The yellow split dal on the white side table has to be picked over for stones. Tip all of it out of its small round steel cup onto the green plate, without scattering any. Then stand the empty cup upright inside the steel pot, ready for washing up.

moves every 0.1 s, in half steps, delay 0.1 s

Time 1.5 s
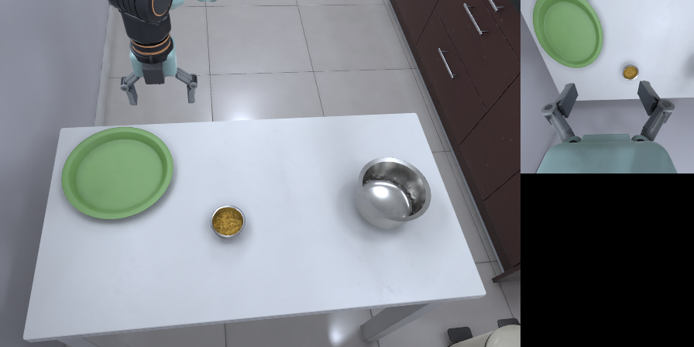C559 R463650382500600500599500512096e494616448

hold
R506504493497494497500
R516508482491486495500
R525512473488478492500
R530512469485472491500
R532510468482470490500
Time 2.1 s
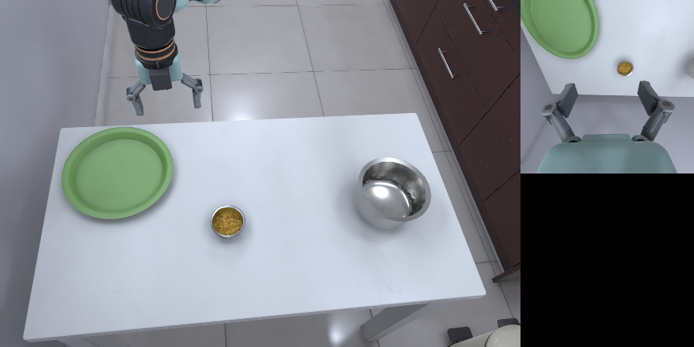C559 R468653377505600492596497527096e495616448

R534508469482470490500
R536508468482470489500
R534508469482470489500
R534508469482470490500
R536506468482470490500
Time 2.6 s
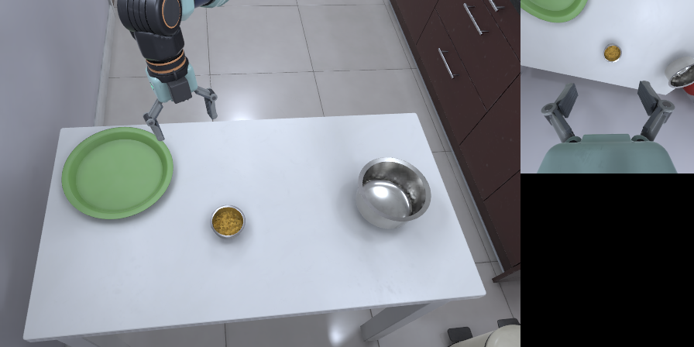C559 R476655369517597481586495552096e496616448

R535506471483470488500
R533506472483470488500
R532506470482470490500
R534506469482470490500
R531506472484472490500
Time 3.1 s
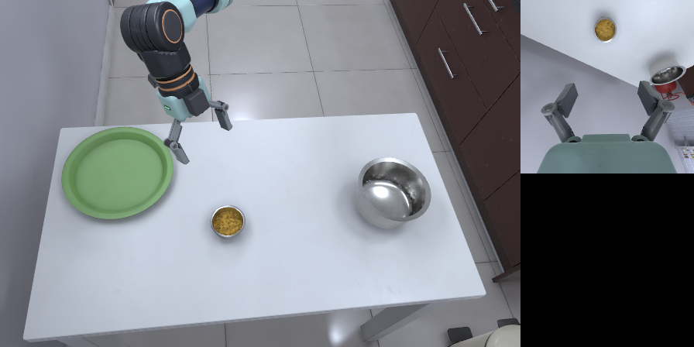C559 R487657360535590474564497576096e496614445

R527506477487476491500
R516504486491486495500
R506500495
R502500499
hold
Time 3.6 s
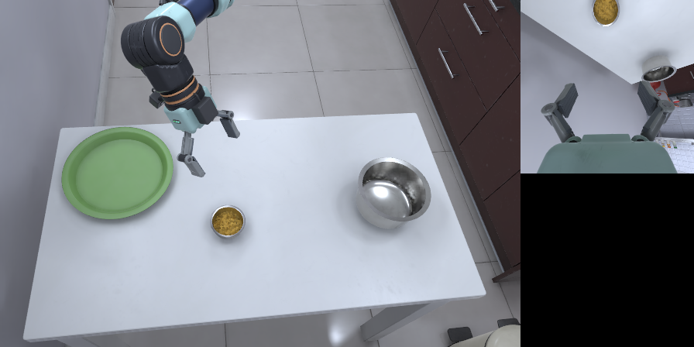C559 R491658357542587473555500584096e496612443

hold
R500502500
R500510500e498510501
R500520500e498522501
R499530503e498532501
R500538500e498536501
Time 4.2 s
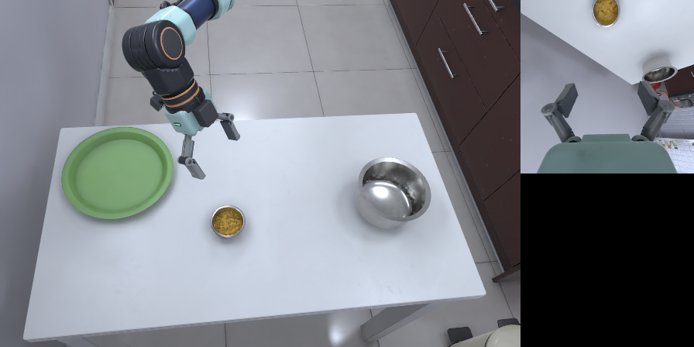C559 R491660356541587472555500583096e496614443

R500548500e500540500
R500550500e500540500
R500546500e500540500
R500540500e500540500
R500536500e500538500
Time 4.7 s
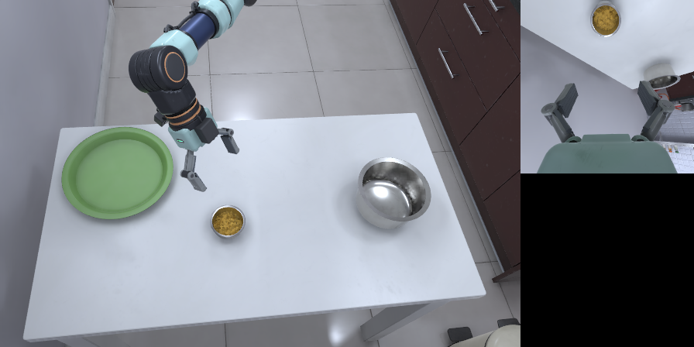C559 R491674357542587473555500584096e496627443

R500534500e500538500
R500536500e499538498
R500538500e499538498
R500538500e499538498
R500540500e499538498
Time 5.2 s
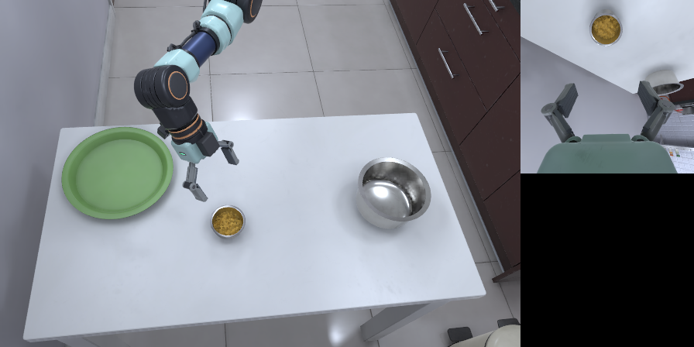C559 R491683357542587473555500584096e496635443

R500540500e500538500
R500538500e500538500
R500536500e499538498
R500534500e499538498
R500538500e499538498
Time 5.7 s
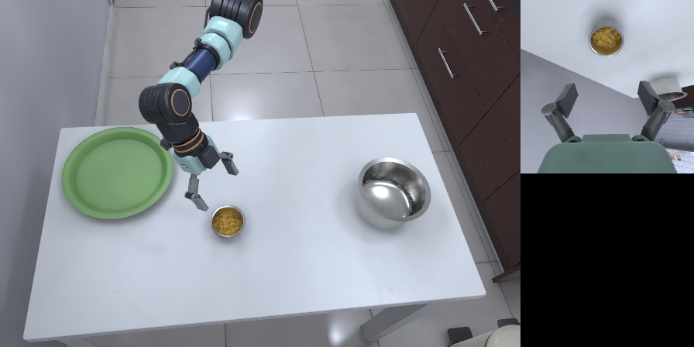C559 R491694357542587473555500584096e496648443

R500536500e499538498
R500538500e500538500
R500538500e500538500
R500536500e499538498
R500540500e499540498
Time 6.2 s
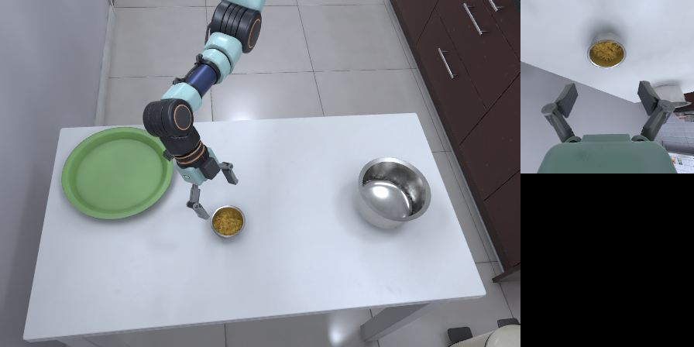C559 R491705357541587473555500584096e496658443

R500540500e500540500
R500538500e500540500
R500532500e499540498
R500522500e499534498
R500512500e499518498
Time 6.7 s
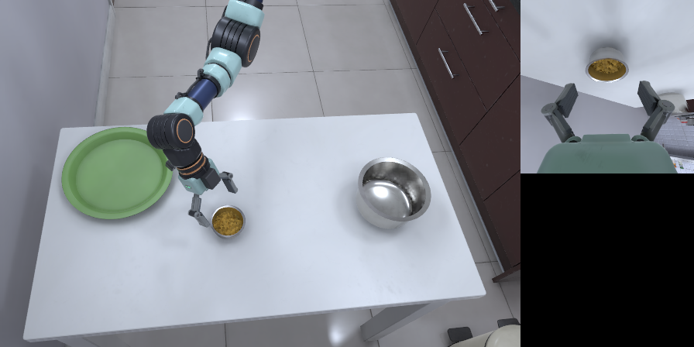C559 R491715357541587472555500583096e496669443

R500504500
hold
hold
hold
hold
R509518496499498498500
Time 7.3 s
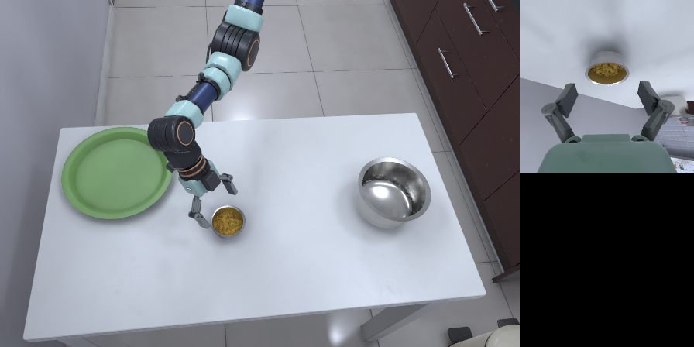C559 R491715357541587472555500583096e496669443

R516536491
R518540487
R518536487
R515532489
R514528492
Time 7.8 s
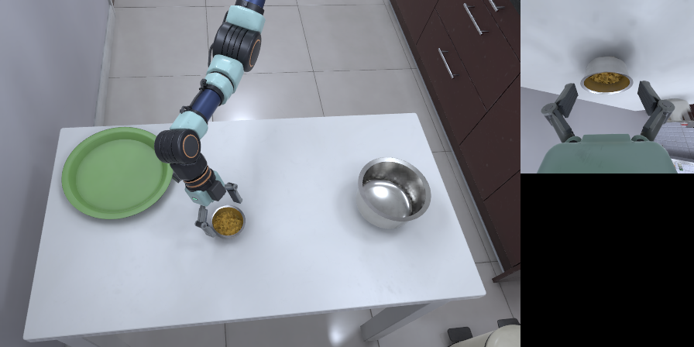C559 R495724354543586473554500584096e497668441

R509516496
hold
hold
hold
hold
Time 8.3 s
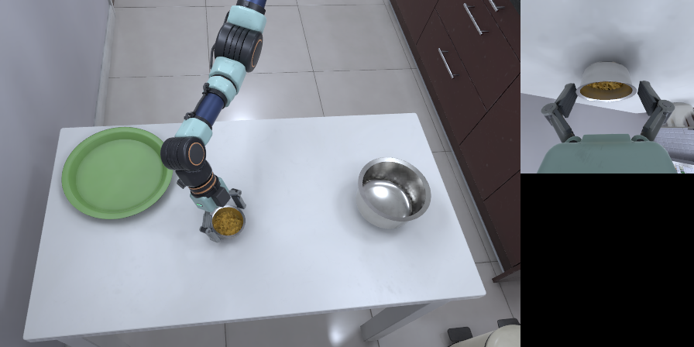C559 R496727353542586473554500584096e498667440

R500500500500500500460
R500500500500500500460
R499500498500500500460
hold
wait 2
R501502502500500500460
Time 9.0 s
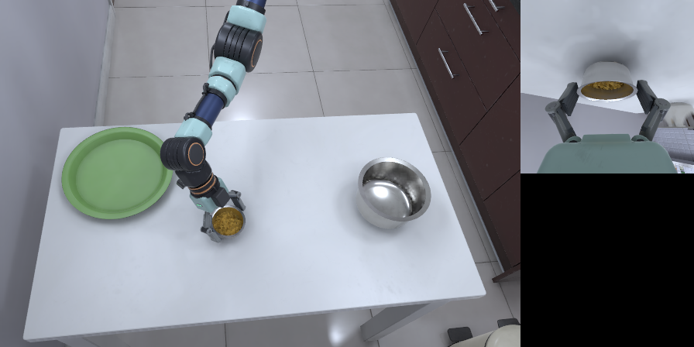C559 R496727353542586473554500584084e497667440

R501502502500500500490
R501502502502500499490
R500502500502500499490
R500492500500500500500
R501472502
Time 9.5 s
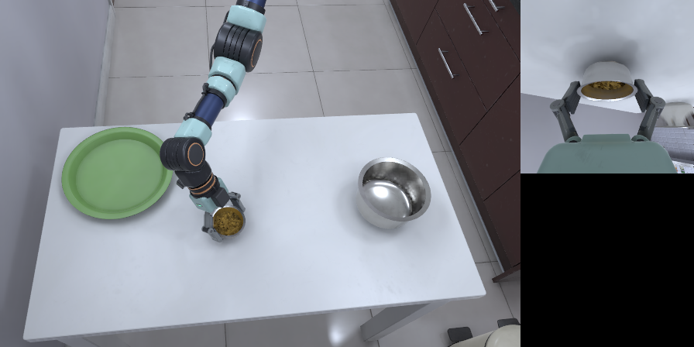C559 R496726353542586473554500584083e497667440

R500456500
R499454498
R499464498
R500484500
hold
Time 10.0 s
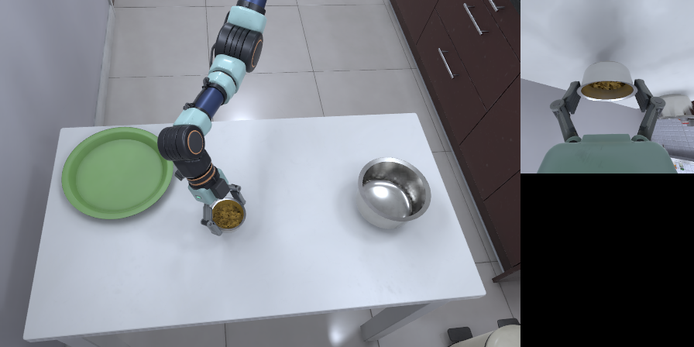C559 R496717353542586473554500584083e498668441

hold
R478498510501494502500
R454494521502488504500
R429492532506482508500
R411492541509478516500
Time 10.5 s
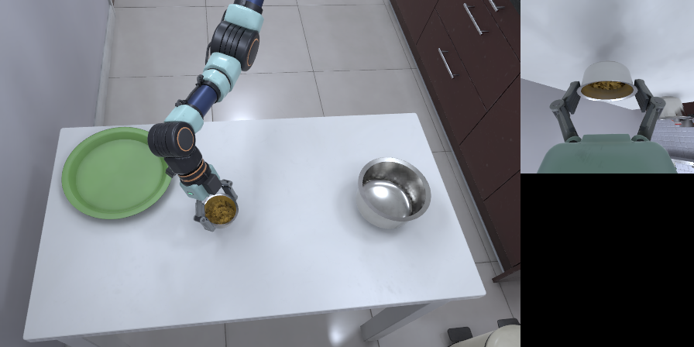C559 R487716357542588478547500588084e493666440

R404490544510476522500
R404492544512476525500
R409494541511476528500
R409494541510476531500
R413496540509478529500
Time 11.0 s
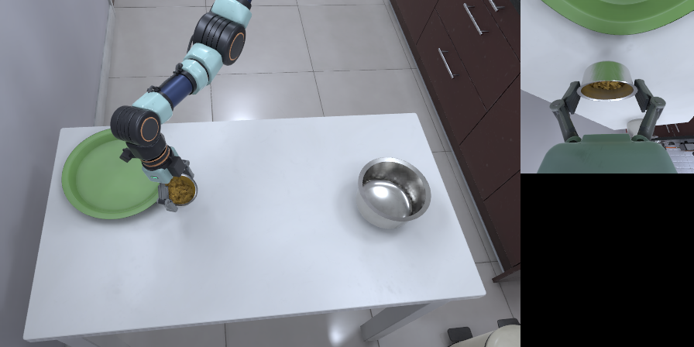C559 R462714369523597493526500596084e485661440

R416498538507478530500
R415502536505478531500
R413506540505476531500
R413510540503476531500
R412514538502476532500
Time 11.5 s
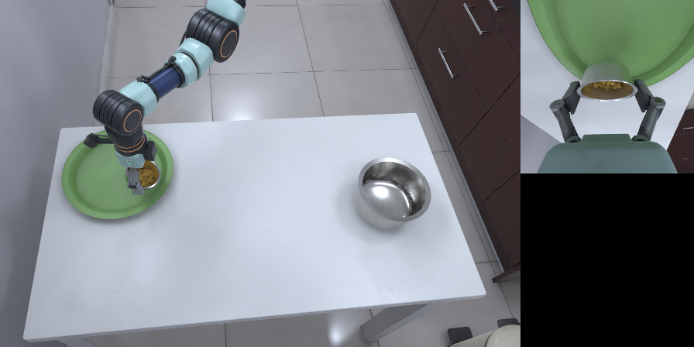C559 R440715379500600500507500600084e482661442

R412518538501476530500
R414522537499478531500
R436518529497484532500
R466514518496492535500
R490510507495496537500
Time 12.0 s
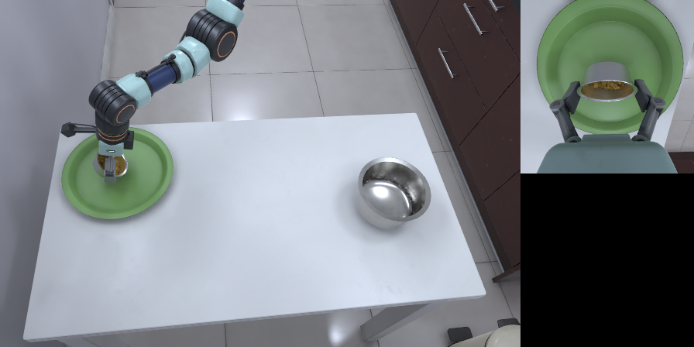C559 R419720388469595496488500599084e483670452

R505506502496498539500
R509502500496500539500
R511500499495500537500
R506498499495500533500
R504498500495500533500
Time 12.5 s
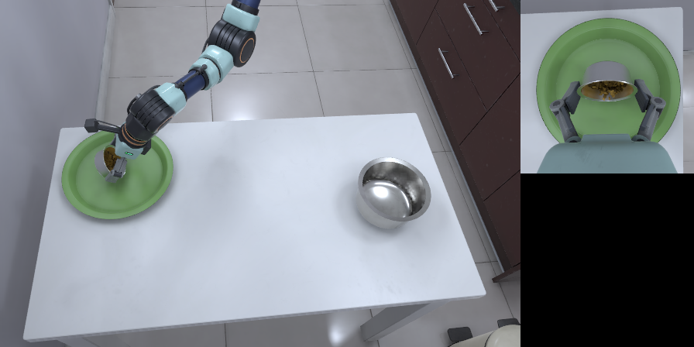C559 R421720388439579492488500599084e495681459

R499496498496500530500
R497496499496500526500
R490494498496500526500
R486496498496500526500
R481496498496500526500
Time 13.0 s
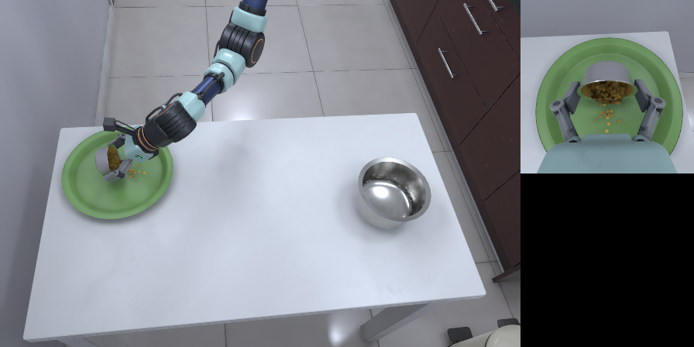C559 R420719388422562490488500599084e499684462

R479496498496500526500
R478494499498500525500
R475494498498500525500
R472492495496500524500
R472492497496500524500
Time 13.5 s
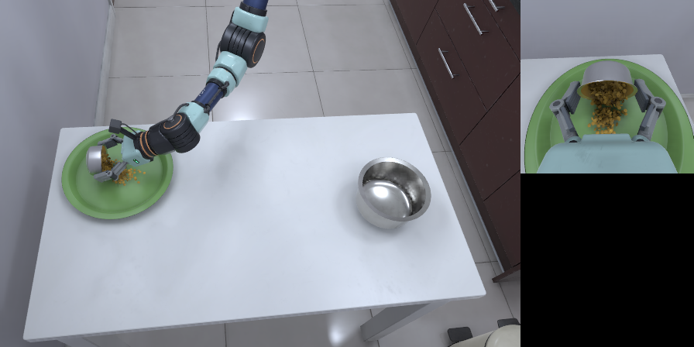C559 R412718387409540489488500599084e499683461

R475492498498500525500
R479492497498500525500
R481488498496500526500
R484484499496500526500
R491482500496500526500
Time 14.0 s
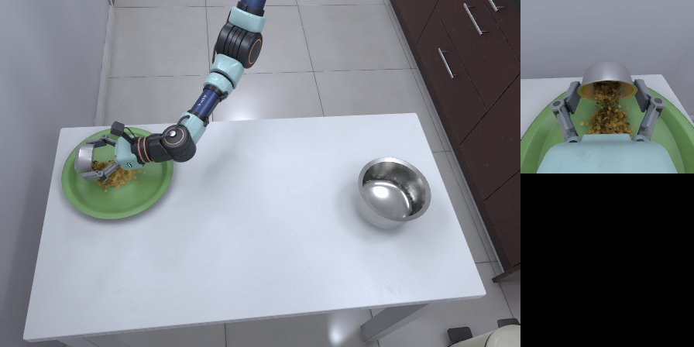C559 R407715387402517488488500599083e497681458

R497480499496500526500
R500478500497500521500
R500480500498500519500
R500490500
hold
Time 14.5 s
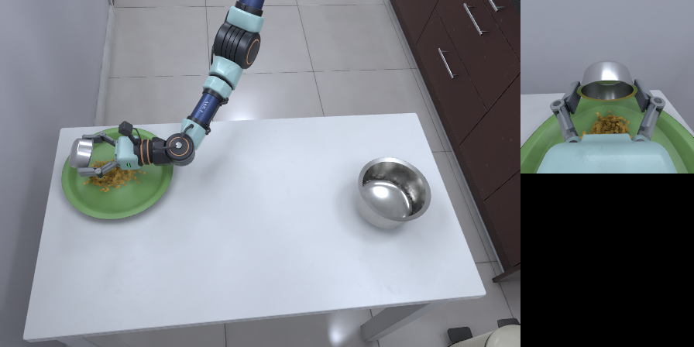C559 R406710387401499488488500599083e496679456

hold
hold
hold
R518500496500498496500
R540500491501498488500
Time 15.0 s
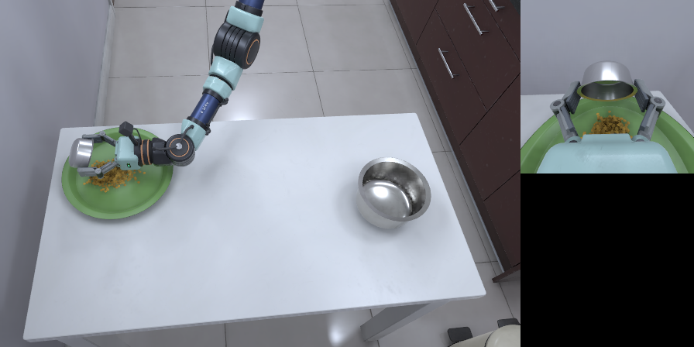C559 R407710386401500487487500599083e497680457

R569500486502498479500
R588498480501496473500
R600498479499496470500
R605498479501498469500
R605496479501498469500
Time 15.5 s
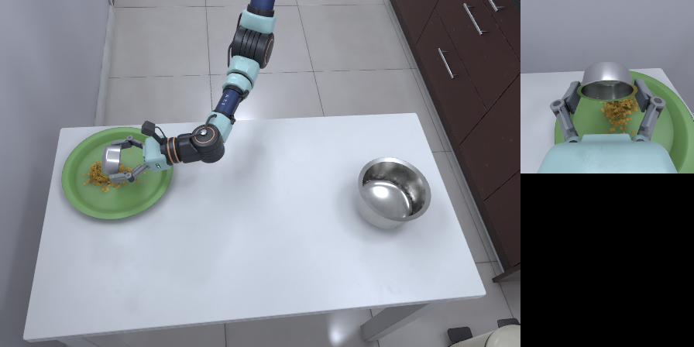C559 R431709381404524485485503599083e508686463

R607496480500496467500
R608496482499496465500
R605496481501498464500
R605494479499498465500
R605492481499498465500
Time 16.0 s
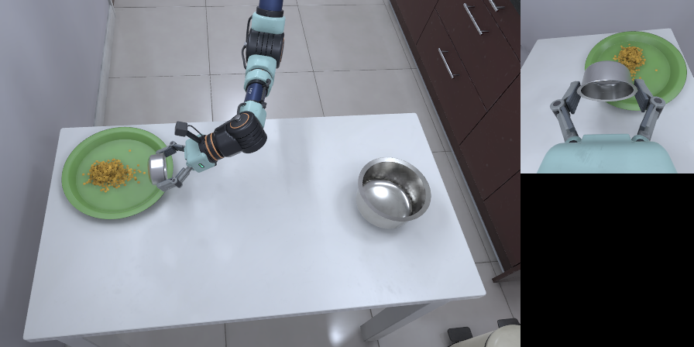C559 R457708377415550481483508598083e515687463

R608494482501498464500
R607492480499498465500
R605492479499498465500
R608492482500498462500
R605490481500498462500
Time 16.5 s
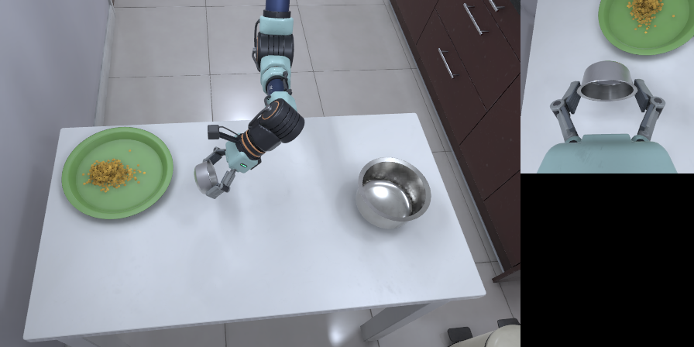C559 R486706372436574479484514598083e521684458

R605488481499496463500
R608488482500496462500
R609488483500496462500
R608486486503496463500
R607486489503496463500
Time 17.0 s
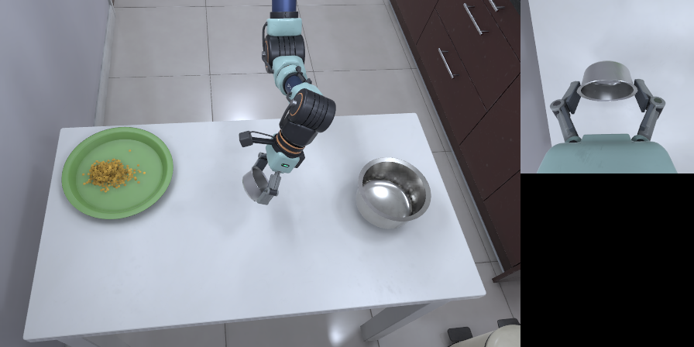C559 R519703367467592477486520597083e527679450

R607486489503496463500
R606486491506496464500
R608484495508496465500
R609484499508496465500
R608486501510496465500
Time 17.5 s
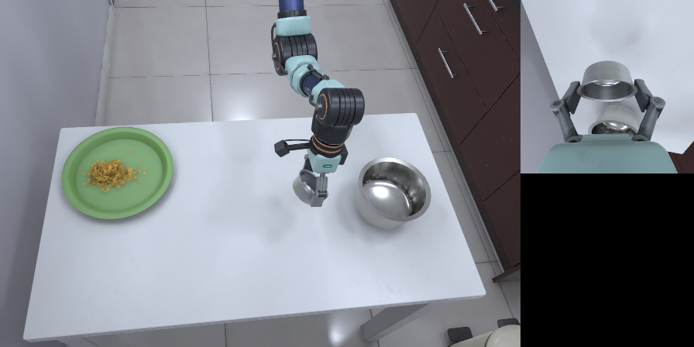C559 R549699365499598481488519597083e533673444

R608488506512496464500
R610490509513496466500
R608494515515496465500
R608498519517496466500
R605504523518496468500
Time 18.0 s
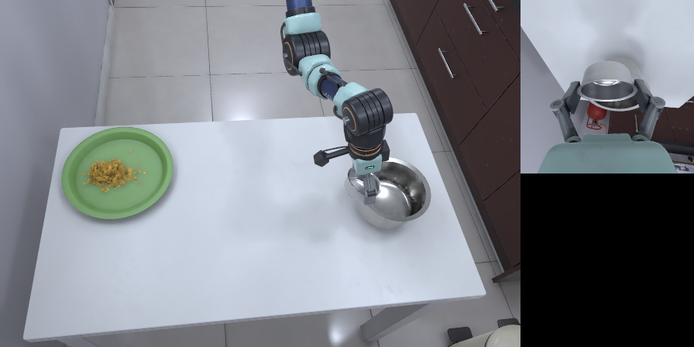C559 R578697368529595494488510599083e539668440

R602510526516498468500
R589516527515500471500
R562516520512500479500
R539512513509500487500
R516506506504500494500
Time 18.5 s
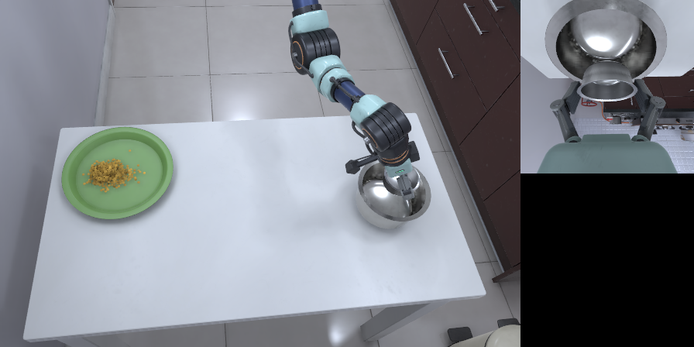C559 R599700374549587506487500599083e543667440

hold
hold
R499500498
R499504498
R501520497
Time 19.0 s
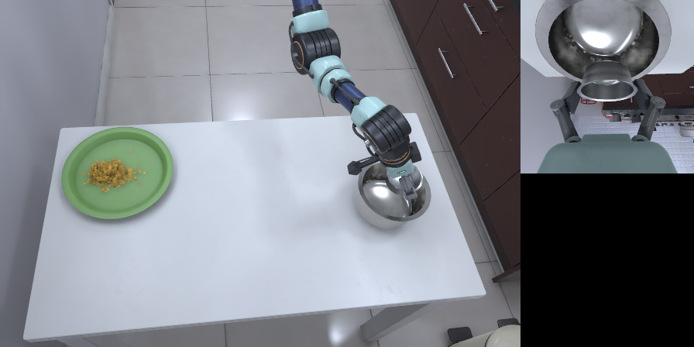C559 R599701374550586506487500599083e543667440

R501540497
R502560499
R502570499
R502566499
R500556500
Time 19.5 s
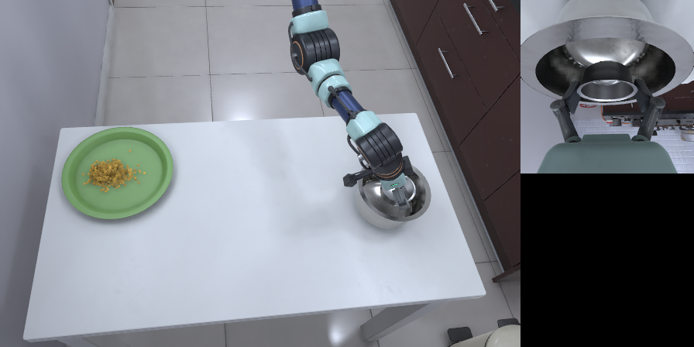C559 R600715374550586507487500599083e543667441

R500544500
R500534500
R499524498
R499518498
hold
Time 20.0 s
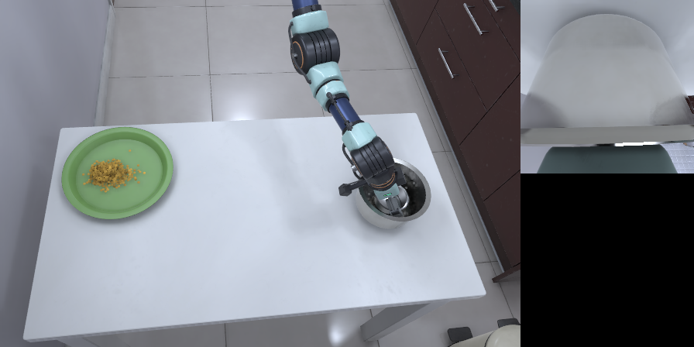C559 R600725374550586506487500599083e543667441

R500502500
hold
hold
R500500500500500500510
hold
hold
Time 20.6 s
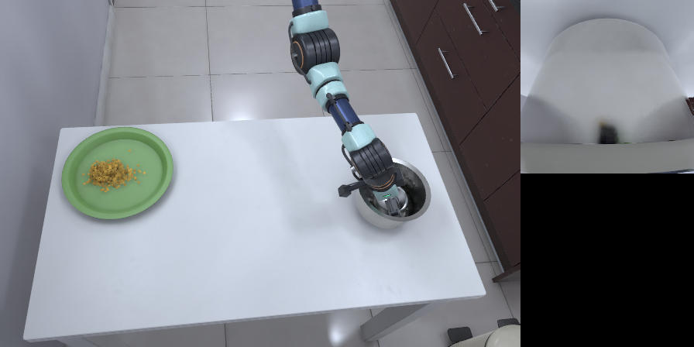C559 R600726374550586506487500599092e543668441

hold
R500496500
R500482500
R500464500
R500440500
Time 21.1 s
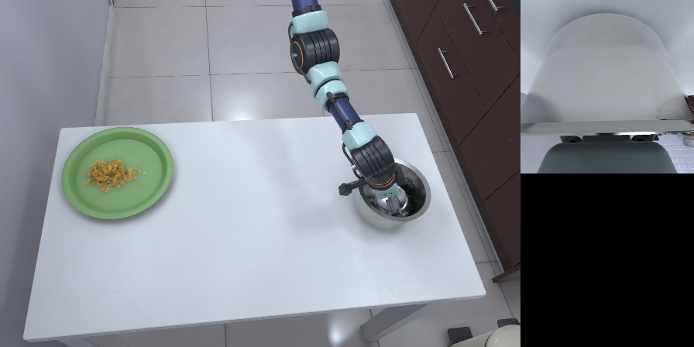C559 R600722374550587506487500599093e543668441

R500420500
R502412499
R502412499502500499500
R500412500
R500416500
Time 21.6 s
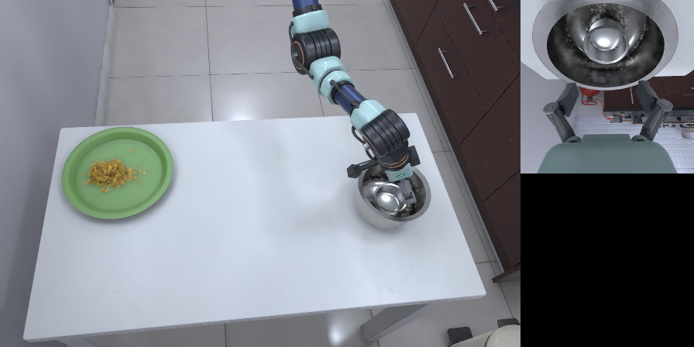C559 R600698374550586505488501599093e544666440

R500436500
R502458499
R500480500
R500492500
hold
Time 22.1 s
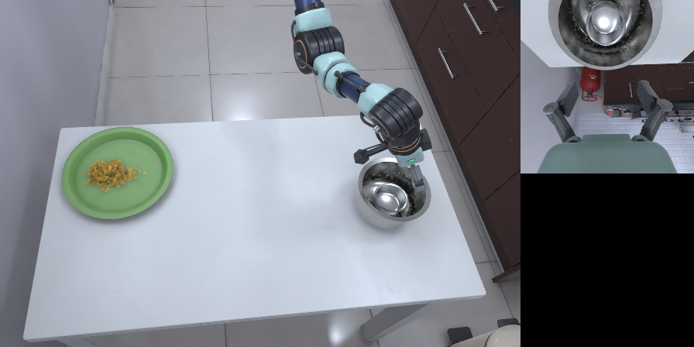C559 R600688374550586506488500599093e544663438

hold
hold
hold
hold
hold
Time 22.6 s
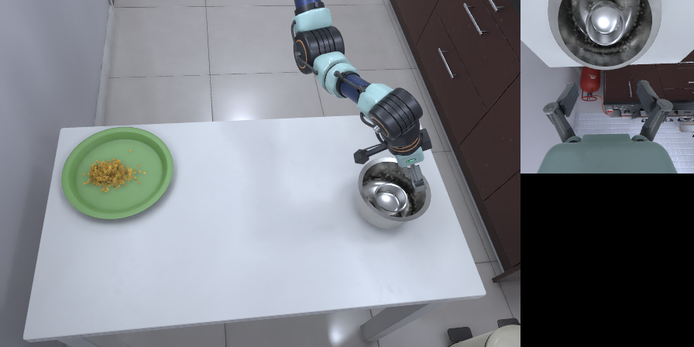C559 R600688374550586506488500599093e544663437

hold
hold
hold
hold
hold
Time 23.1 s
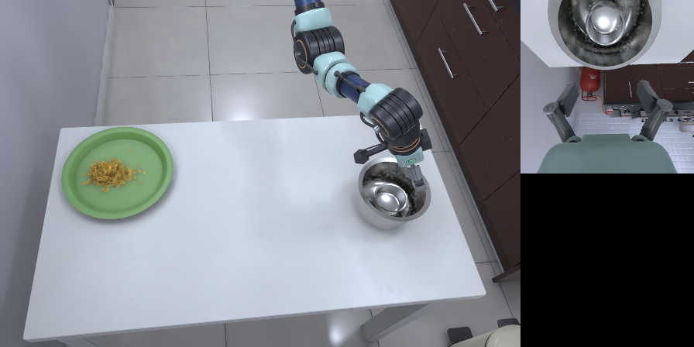C559 R600688374550586506488500599093e544663437

done
